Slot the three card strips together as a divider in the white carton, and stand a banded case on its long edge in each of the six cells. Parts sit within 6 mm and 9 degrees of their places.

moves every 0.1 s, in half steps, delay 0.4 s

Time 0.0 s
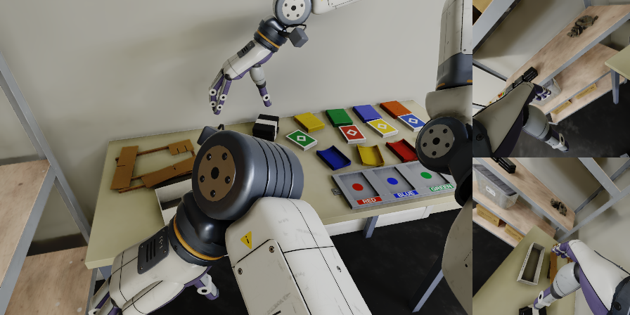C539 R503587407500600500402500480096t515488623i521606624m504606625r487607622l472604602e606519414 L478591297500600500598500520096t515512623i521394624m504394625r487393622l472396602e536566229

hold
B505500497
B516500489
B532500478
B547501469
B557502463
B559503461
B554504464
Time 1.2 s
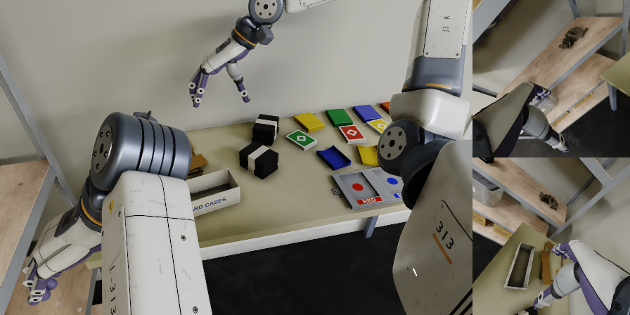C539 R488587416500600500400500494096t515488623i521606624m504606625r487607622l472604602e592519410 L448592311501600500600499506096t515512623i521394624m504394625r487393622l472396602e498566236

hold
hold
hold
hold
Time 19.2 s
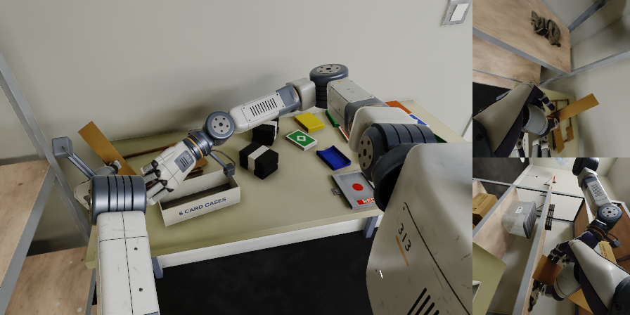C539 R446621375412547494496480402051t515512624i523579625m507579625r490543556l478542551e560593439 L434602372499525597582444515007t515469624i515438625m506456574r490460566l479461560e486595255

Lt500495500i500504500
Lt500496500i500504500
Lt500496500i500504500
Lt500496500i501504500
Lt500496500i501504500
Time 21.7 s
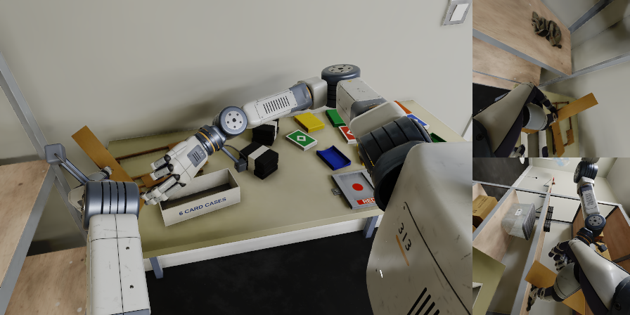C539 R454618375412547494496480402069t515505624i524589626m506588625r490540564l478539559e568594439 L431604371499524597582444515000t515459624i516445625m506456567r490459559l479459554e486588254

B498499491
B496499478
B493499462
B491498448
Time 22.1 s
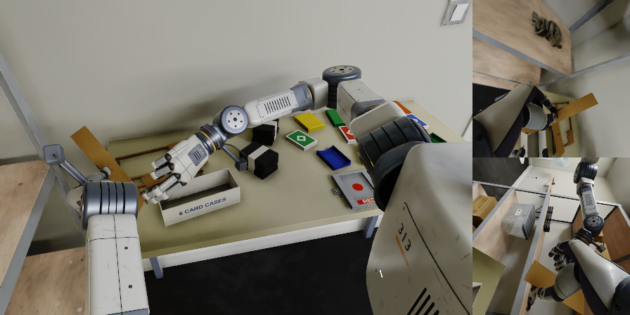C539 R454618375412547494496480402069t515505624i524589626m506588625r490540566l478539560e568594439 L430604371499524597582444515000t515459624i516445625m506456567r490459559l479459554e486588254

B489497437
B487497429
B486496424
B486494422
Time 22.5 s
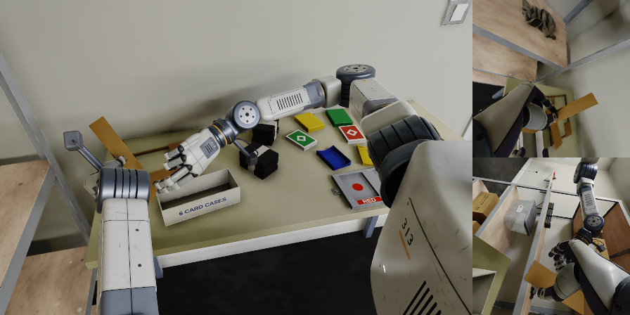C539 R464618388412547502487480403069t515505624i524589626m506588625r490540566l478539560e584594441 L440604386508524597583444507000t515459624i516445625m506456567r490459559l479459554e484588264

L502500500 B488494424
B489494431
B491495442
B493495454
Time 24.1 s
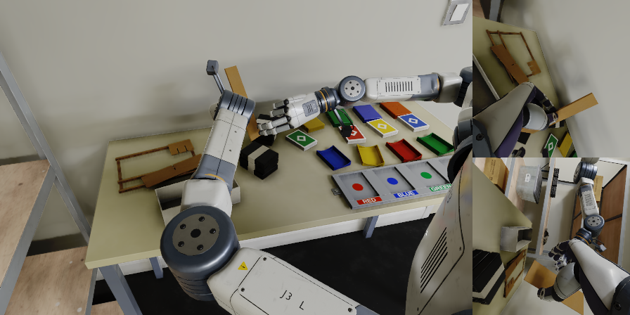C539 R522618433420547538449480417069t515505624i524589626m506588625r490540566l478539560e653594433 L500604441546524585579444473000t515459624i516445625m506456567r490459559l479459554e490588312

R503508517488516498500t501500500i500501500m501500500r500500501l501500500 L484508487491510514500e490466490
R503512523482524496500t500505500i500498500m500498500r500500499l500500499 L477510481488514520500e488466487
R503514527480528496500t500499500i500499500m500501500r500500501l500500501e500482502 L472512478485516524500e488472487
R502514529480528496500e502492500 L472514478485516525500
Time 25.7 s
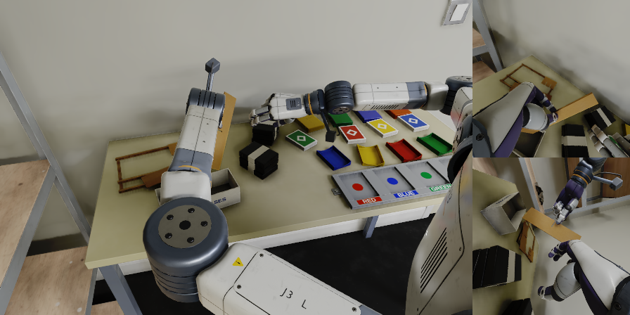C539 R519627451453572551412461474065t515507624i523587626m506587625r490540566l478539559e645605435 L484615427544572553587480455000t515459624i516445625m506456567r490459559l479459554e486578307

R448518524476534495500 L480518478481520531500
R442518523476534497500 L482518476481520531500
R438518522476534497500 L486520477481520531500e501482496
R434518521476534495500 L486520477481520531500e501482496
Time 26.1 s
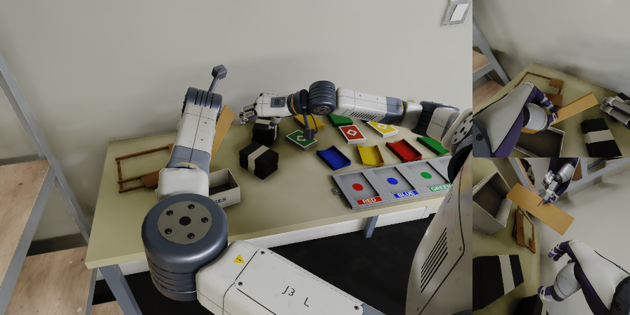C539 R511631456467582547408462501065t515507624i523587626m506587625r490540566l478539559e629621433 L480619422534586538583491445000t515459624i516445625m506456567r490459559l479459554e486576307

R432518521476534495500 L486520479481520531500e502482498
R434518521478532496500 L488520479481520531500
R441516519480530496500 L488520477482520529500
R456512514486522497500 L488526477482518527500
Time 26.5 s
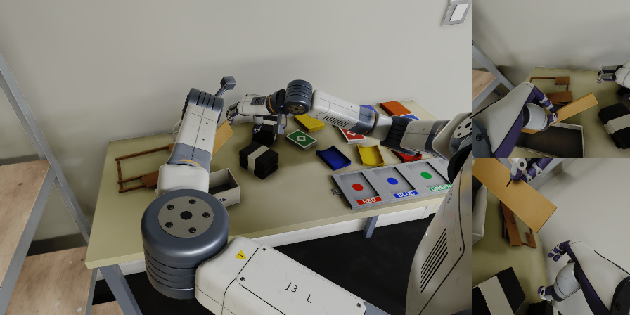C539 R500635460479590539410467527065t515507624i523587626m506587625r490540566l478539559e609630431 L476623417519595523576500435000t515459624i516445625m506456567r490459559l479459554e486574306

R472506507492514498500 L490530480485516524500
R487502504 L492532488491510516500
L499530496496506509500
L500520498
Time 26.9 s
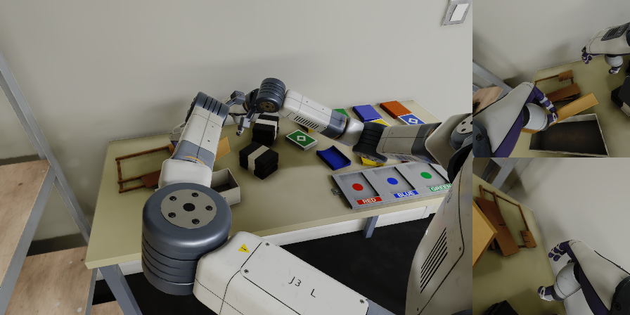C539 R489638463488595529416474548065t515507624i523587626m506587625r490540566l478539559e591631427 L473627412503599510566506425000t515459624i516445625m506456567r490459559l479459554e486572306

hold
L500500500
hold
hold
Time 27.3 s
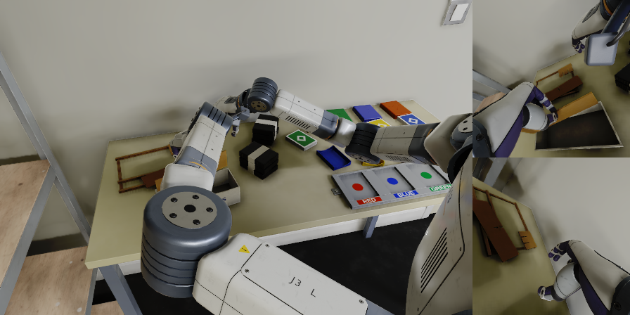C539 R488639463489595529418475551065t515507624i523587626m506587625r490540566l478539559e589631426 L472633411495600506562508422000t515459624i516445625m506456567r490459559l479459554e486573306

L500506500
L500514498500502500500
L502522498
L500524498500502502500
L500528500500506502500
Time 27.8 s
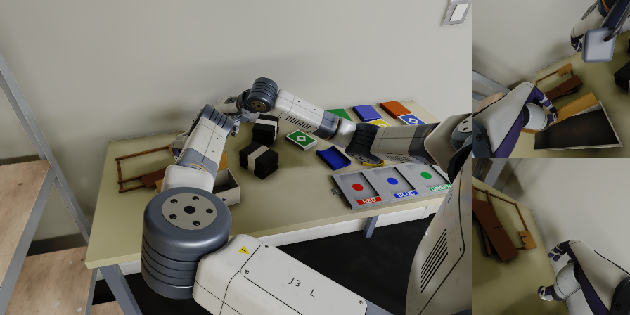C539 R488639463489595529418475551065t515507624i523587626m506587625r490540566l478539559e589631426 L472633411495600506562508422000t515459624i516445625m506456567r490459559l479459554e486573306

L500532500500512500500e496516497
L500536498500516500500e495514493
L500536498500518500500
L500536498500518500500
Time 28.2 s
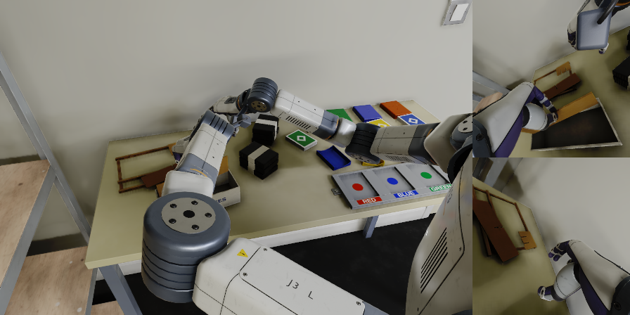C539 R488639463489595529417475551065t515507624i523587626m506587625r490540566l478539559e589631426 L472637410494600506560508421000t515459624i516445625m506456567r490459559l479459554e486576306

L500536498500516500500
L500530498
L500524500500504500500
L500514500
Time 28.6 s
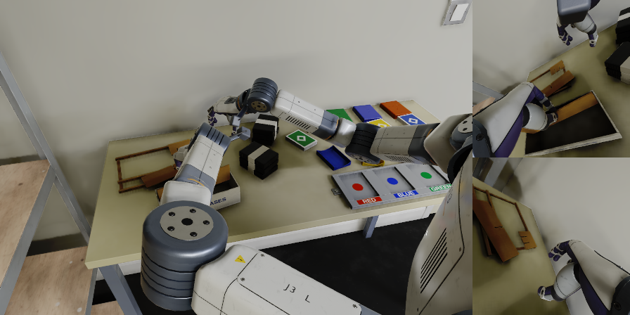C539 R488639463489595529417475551065t515507624i523587626m506587625r490540566l478539559e589631426 L472644410495600506551508414000t515459624i516445625m506456567r490459559l479459554e485579305

hold
hold
L500500500
L500504500502500500500
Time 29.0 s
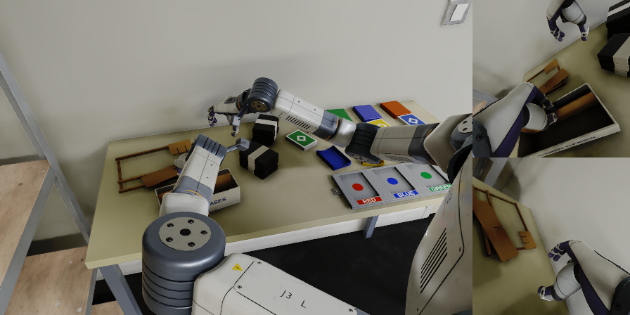C539 R488639463489595529417475551065t515507624i523587626m506587625r490540566l478539559e589631426 L472649410495600507547508412000t515459624i516445625m506456567r490459559l479459554e484583304

L500508500
L500510500
L500506500
L500504500
hold
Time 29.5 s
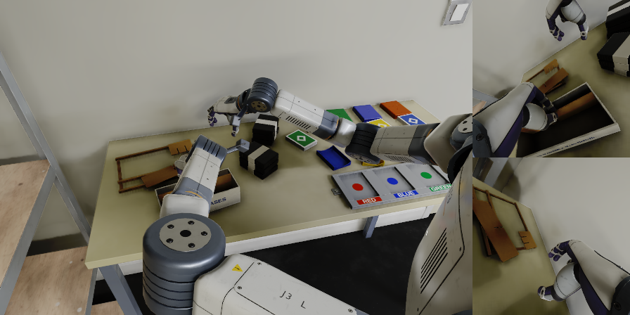C539 R488639463489595529417475551065t515507624i523587626m506587625r490540566l478539559e589631426 L472650410495600507547509412000t515459624i516445625m506456567r490459559l479459554e484583304

hold
hold
hold
L500504500
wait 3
Lt501497499i501503499
Lt499500500i500501500
Lt500502500i500498500
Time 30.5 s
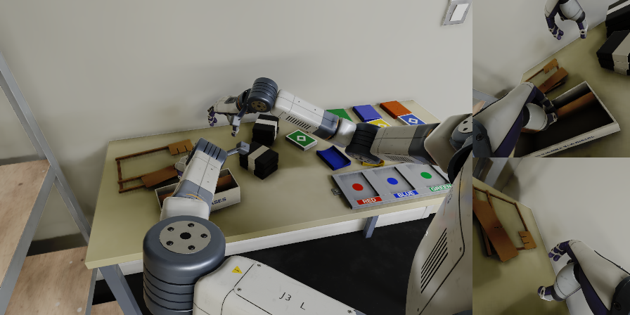C539 R488639463489595529418475551065t515507624i523587626m506587625r490540566l478539559e589631426 L472651410495600508547509412000t515459624i517445625m506456567r490459559l479459554e484584304

Lt500503500i499497500
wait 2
Lt500502500i501500500m500500502r500500502l500500502
Li500501500l500500503
Li499500500m500500502
Li499500500m500500502r500500502
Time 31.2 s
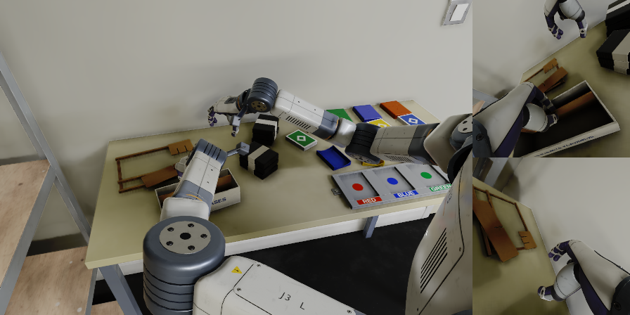C539 R488639463489595529417475551065t515507624i523587626m506587625r490540566l478539559e589631426 L472651410495600507547509412000t515462624i516443625m506456567r490459559l479459554e484584304

Lm500500502l500500502
Lm500500502r500500502
Lm500500502r500500502
L500498500m500500502l500501501
Lm500500502r499500502
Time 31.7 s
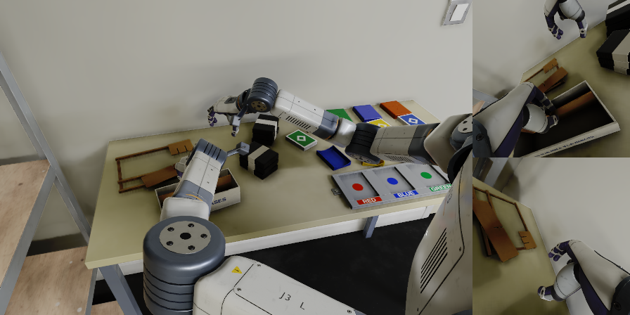C539 R488639463489595529417475551065t515507624i523587626m506587625r490540566l478539559e589631426 L472651410495600508547509412000t515464624i516443626m506456570r490459563l478459557e484584304

Lm500500502
Lm500500502l501501501
hold
hold
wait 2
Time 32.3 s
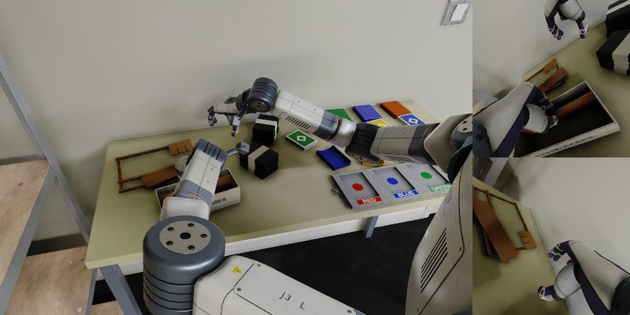C539 R488639463489595529417475551065t515507624i523587626m506587625r490540566l478539559e589631426 L472651410495600508547509412000t515464624i516443626m506456574r490459566l479461559e484584304

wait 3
R496502497498504500500 L500496500t500505500i499495500
R489504494496506501500 L500492500
R476506487490512500500 L500488500
R465510483486518497500 L500486500t500502500i500498500
R452512476482524496500 L500474500
R446514475482526496500 L498462498
R442514472480528496500 L496448489497494495500e496464489
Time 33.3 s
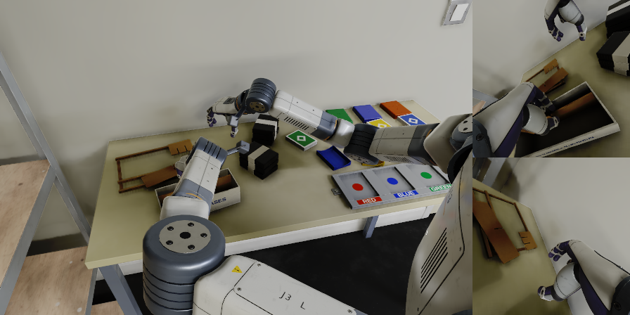C539 R486639462489596526420476554065t515507624i523587626m506587625r490540566l478539559e586631425 L472649410495600508547509412006t515468624i515438626m506456575r490459566l479461559e484583304

R443516470480528496500 L494446478496486489500e494462489
R443518470480528496500 L490454467493478482500
R447522471480528496500 L488470461492474478500
R454534476484524497500 L486482460490474478500
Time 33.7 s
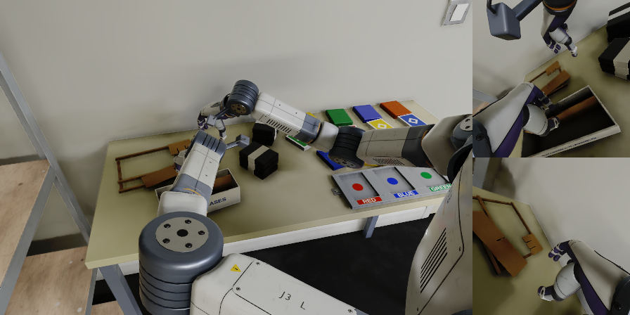C539 R477642457495599516429486569065t515507624i523587626m506587625r490540566l478539559e572629420 L472643409496600507548508413006t515469624i516438625m506456575r490459566l479461559e484580303

R465546483488518498500 L487486465492478478500
R482546490494510499500 L491490474493482484500
R494530499 L493492482496488491500
R500516500 L500496492497494495500
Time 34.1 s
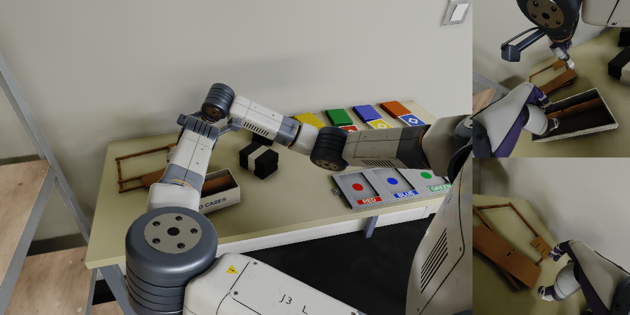C539 R467646451499600503443497582065t515507624i523587626m506587625r490540566l478539559e558624412 L470636402508600503561497421006t515469624i516438625m506456575r490459566l479461559e482575299

hold
hold
hold
R500510500
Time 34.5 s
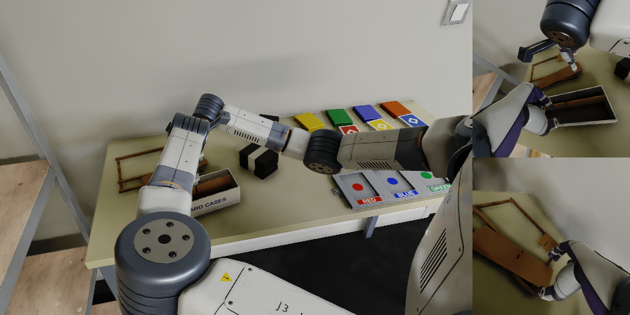C539 R464653450500600501447500584065t515507624i523587626m506587625r490540566l478539559e556625410 L469635398515599500568490427006t515469624i516438625m506456575r490459566l479461559e481574297

R502518500
R502528500
R502530500
R500526500
R500520500
